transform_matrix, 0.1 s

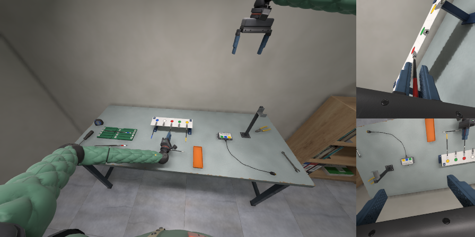R 801 -299 740, 0 0 -100, 0 100 0, 110. L 789 102 119, 99 -14 1, -2 -23 -97, 16. Camera 150 1 881, 74 3 -67, 4 -100 0
right matrix: -1.000 0.001 -0.002 0.801 0.001 1.000 0.001 -0.299 0.002 0.001 -1.000 0.740; gripper: 0.110
left matrix: -0.140 -0.018 0.990 0.789 -0.964 -0.226 -0.140 0.102 0.226 -0.974 0.014 0.119; gripper: 0.016

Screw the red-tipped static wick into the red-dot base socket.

right matrix: -1.000 0.001 -0.002 0.800 0.001 1.000 0.001 -0.298 0.002 0.001 -1.000 0.741
left matrix: -0.129 -0.037 0.991 0.790 -0.721 -0.683 -0.120 0.103 0.681 -0.730 0.062 0.121
